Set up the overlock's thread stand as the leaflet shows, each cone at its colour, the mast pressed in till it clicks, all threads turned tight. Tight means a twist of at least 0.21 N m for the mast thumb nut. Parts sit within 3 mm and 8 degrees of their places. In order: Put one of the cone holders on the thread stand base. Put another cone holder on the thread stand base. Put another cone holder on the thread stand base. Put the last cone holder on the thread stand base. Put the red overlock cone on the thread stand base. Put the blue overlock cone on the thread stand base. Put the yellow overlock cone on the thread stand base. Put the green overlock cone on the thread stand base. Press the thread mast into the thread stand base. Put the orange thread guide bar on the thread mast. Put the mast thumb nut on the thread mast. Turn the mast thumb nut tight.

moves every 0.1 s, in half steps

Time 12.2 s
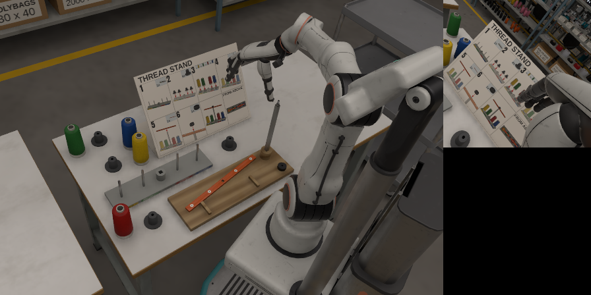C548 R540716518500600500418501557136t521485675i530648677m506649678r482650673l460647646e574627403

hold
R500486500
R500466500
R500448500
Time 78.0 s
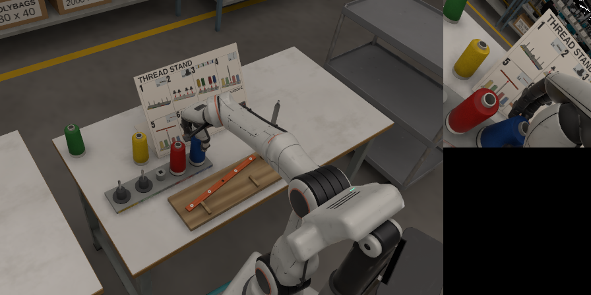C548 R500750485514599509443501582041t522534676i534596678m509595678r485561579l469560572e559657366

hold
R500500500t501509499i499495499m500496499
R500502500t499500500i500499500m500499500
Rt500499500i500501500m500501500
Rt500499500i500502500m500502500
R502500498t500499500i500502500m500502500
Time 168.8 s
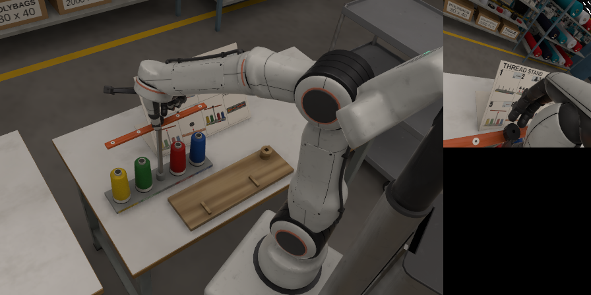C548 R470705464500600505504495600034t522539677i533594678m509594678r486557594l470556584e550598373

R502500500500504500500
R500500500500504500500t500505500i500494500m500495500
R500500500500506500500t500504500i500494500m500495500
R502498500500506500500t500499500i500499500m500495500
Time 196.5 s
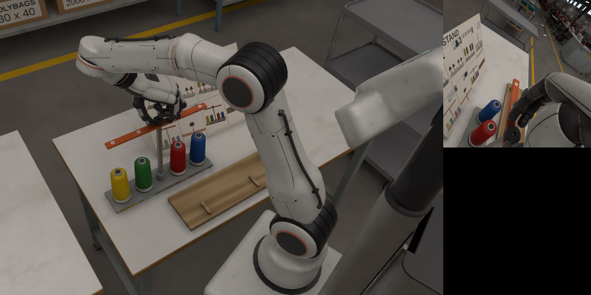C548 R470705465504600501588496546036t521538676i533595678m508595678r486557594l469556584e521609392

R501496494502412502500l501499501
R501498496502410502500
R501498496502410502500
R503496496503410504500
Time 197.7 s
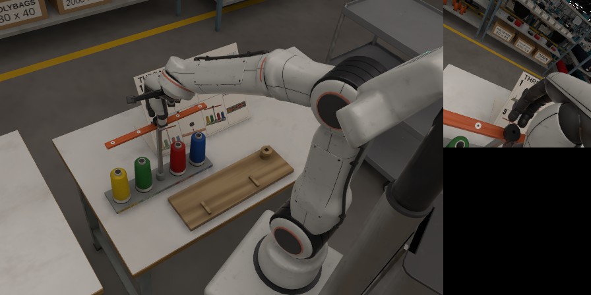C548 R470705464499600504466496594035t521538676i533595678m508595678r486557594l470555585e556597370

R502500500500504502500t500501500i500498500m500499500
Rt500505500i500494500m500496500
R500500498500506500500m500496500
R500498498500506500500t500504500i500494500m500496500
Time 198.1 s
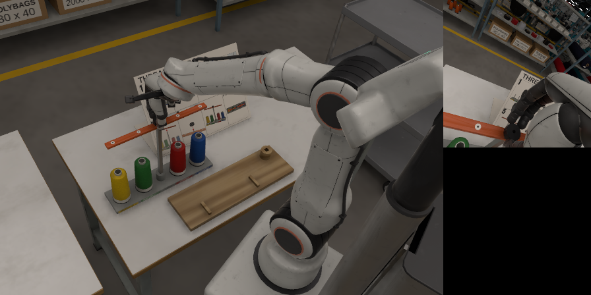C548 R470706464498600505470495595027t521542677i533589678m508591678r486557594l470555585e556597370

R500498500500506500500t500499500i500494500m500496500
R502498500500506500500i500499499m500496500
R502500500500506500500i500500499m500496500
R502500498500510500500m500499500
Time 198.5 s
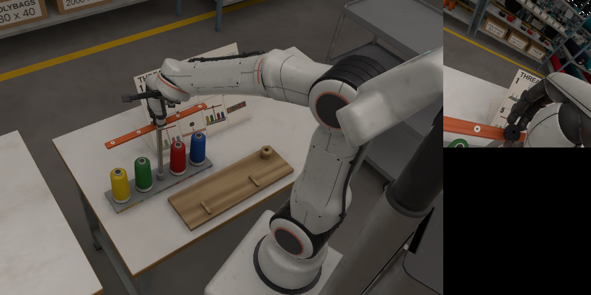C548 R470705464498600505474495596026t521540677i534588678m508588678r486557594l470555585e556597370

R502498498498538498500t501509498i499493499m500497498r500500498l500500499
R502496500498570498500t502518496i498489498m500493497r500500496l501500496
R500498502500586498500t503524493i498485496m500489496r500500496l501501496
R500498502499588496500m500490496r500500496l501501496
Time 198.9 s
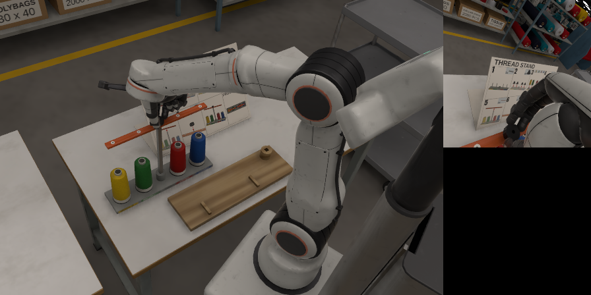C548 R470705464500600505527496596021t521544676i534586679m509586677r486557590l470556581e547598375

R500498502499588496500t503524493i497485495m500489496r500500496l501501496
R502498502499590496500i497486495r500500496
R503498504497590496500r500501496l500501497
R503498504498590498500t504525492r500501496l500501497
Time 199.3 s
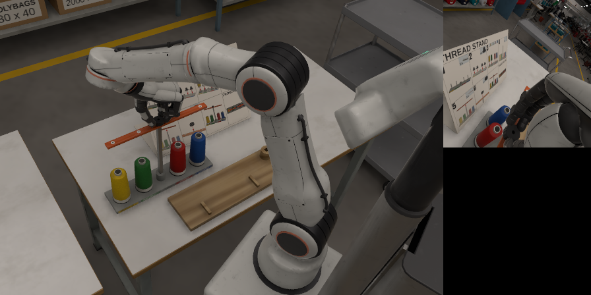C548 R470705464503600503581496558020t520543676i534585678m509585678r486558585l470557576e528604386

R503498504498590498500
R504498503498590498500r499501497l500501497
R504498503498588498500
R504498503498584498500t506525492r499502498l500501498
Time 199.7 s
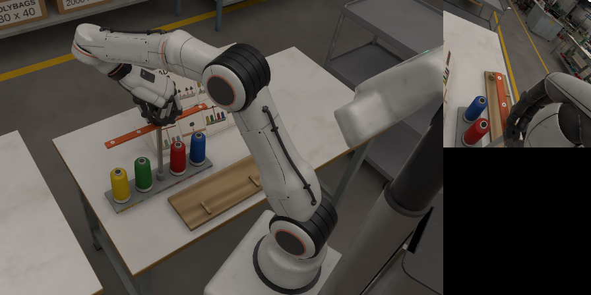C548 R470705464505600501600495493020t519544676i534584678m509586678r486559581l469558573e515615399

R504498503498556498500
R504498503498520500500
Rt508525492m499489495r500502499l500501500
hold
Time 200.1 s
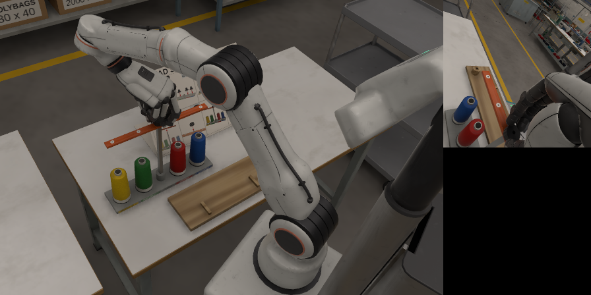C548 R470705464505600499597495477020t518544676i534584678m509586678r486561580l469560572e512619404

R504496501500502500500
R504498501500520500500
R506498501500540500500
R506498501500548500500
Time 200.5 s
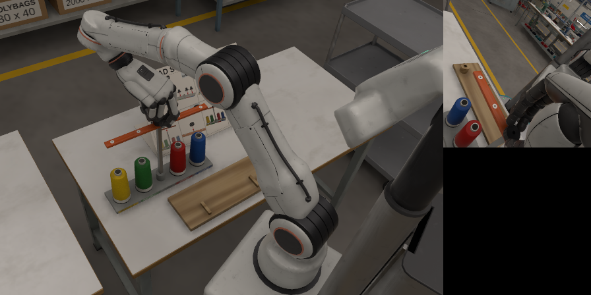C548 R470706464504600499591495458020t518544676i534584678m509586678r486561580l468560572e512621407

R504498503500548500500t509525492
R504498501498532500500
hold
Rt511525493i497488496
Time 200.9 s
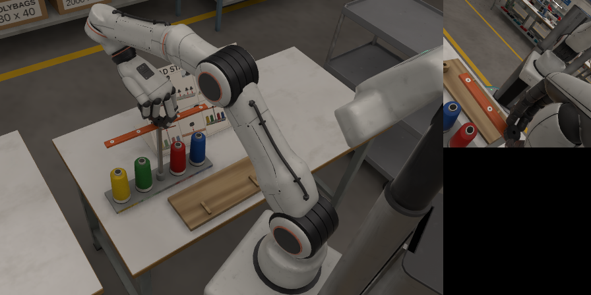C548 R470706464504600497582495443020t518544676i534584678m509586678r486561580l468560572e511624411

R504498501500502500500
hold
R504498501500506500500t512525492
R506498501500532500500
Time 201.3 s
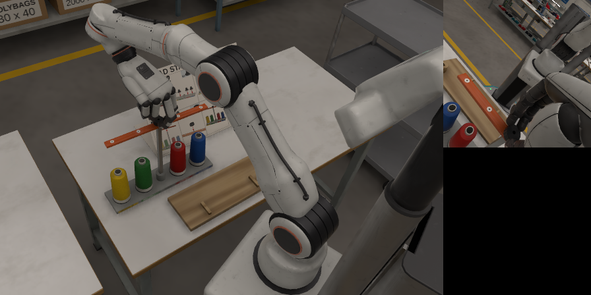C548 R470706464504600497579495439020t518544676i534584678m509586678r486561580l468560572e511624411

R506500501500562500500
R504500501500550500500
R504498501500522502500
R504498499500506502500t513525492m499487494
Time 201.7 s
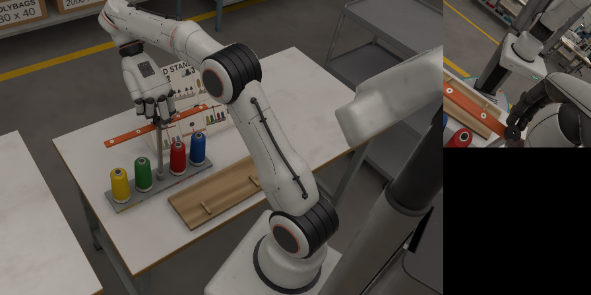C548 R470706464503600497559495420020t518544676i534584678m509587678r486561580l468560572e513626415

hold
Rt511520494i498490497m499490496
Rt504508498i499496499m500496499
Rt500499500i500501500m500501500
Rt500499500
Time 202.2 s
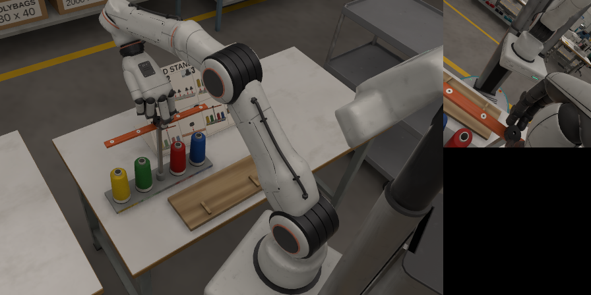C548 R470706464503600496559495420022t517542676i534584678m509588678r486561580l468560572e514626415

Rt501499500i500502500m500502500
Rt501499500i500503500m500502500
Rt502496500i500507500m500505500r500499501l500499501
Rt503489500i500513500m500510500r500497504l501497504
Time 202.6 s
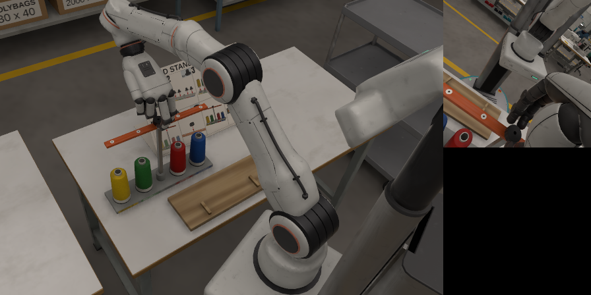C548 R470706464503600496559495419032t518539676i534591678m509593678r486560581l468559573e514626415

Rt503489500i500513500m500511500r500499504l502496506
Rt502494500r500498509l501499506
Rl501499504
Rr500501505
